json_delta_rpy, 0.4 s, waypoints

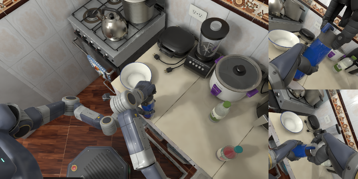R 551 -78 253, 14 -23 -96, 86 51 1, 45, tips 14 15 124, 24 75 125, 6 76 125, -10 43 56, -22 42 51. L 567 -94 140, 65 -67 -36, -72 -69 -2, 35, tips 15 -21 123, 21 -71 124, 5 -70 124, -12 -76 121, -28 -81 109. Camera 344 -324 1024, 23 37 -90, 71 -69 -10

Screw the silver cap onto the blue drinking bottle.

{"right": {"position": {"x": 0.7, "y": -0.3, "z": 0.3}, "rotation": {"roll": -0.2, "pitch": 0.2, "yaw": -30.0}, "grip": 0.31, "thumb": {"thumb_x": 5.3, "thumb_y": 44.8, "thumb_z": -16.0}, "index": {"index_x": -2.9, "index_y": -22.6, "index_z": -6.0}, "middle": {"middle_x": -0.7, "middle_y": -20.5, "middle_z": -7.0}, "ring": {"ring_x": -0.1, "ring_y": 0.1, "ring_z": -0.3}, "little": {"little_x": 0.9, "little_y": -0.1, "little_z": -0.2}}, "left": {"position": {"x": 5.3, "y": 4.2, "z": 0.8}, "rotation": {"roll": 0.3, "pitch": -0.3, "yaw": 22.8}, "grip": 0.20, "thumb": {"thumb_x": 3.1, "thumb_y": -36.0, "thumb_z": -11.0}, "index": {"index_x": -0.3, "index_y": 18.6, "index_z": -3.9}, "middle": {"middle_x": 0.1, "middle_y": 15.0, "middle_z": -6.2}, "ring": {"ring_x": -0.1, "ring_y": 5.7, "ring_z": -1.3}, "little": {"little_x": -0.1, "little_y": 1.9, "little_z": 0.3}}}
